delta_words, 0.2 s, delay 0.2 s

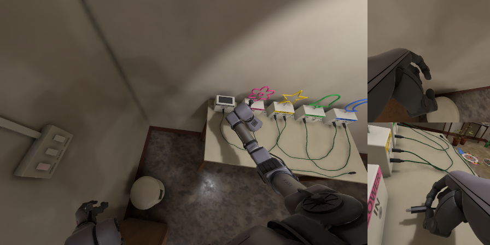R 441 797 379, 19 93 31, 79 4 -61, 0, tips 14 37 108, 21 51 110, 5 45 63, -12 43 56, -28 40 51. L -366 693 -56, 16 89 42, 98 -20 6, 9, tips 16 -29 108, 22 -63 110, 5 -43 74, -11 -40 66, -27 -38 60. Base. Head -27 64. Camera 832, 0 90 44, 100 0 0

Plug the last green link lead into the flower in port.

R right 1 down 4 away 5 tipaway 0t502504499i500496497m500500500r500500499l500500500 L near 1 open 1t500500500i500500500m500500500r500500500l500500499 B500500500 E501500
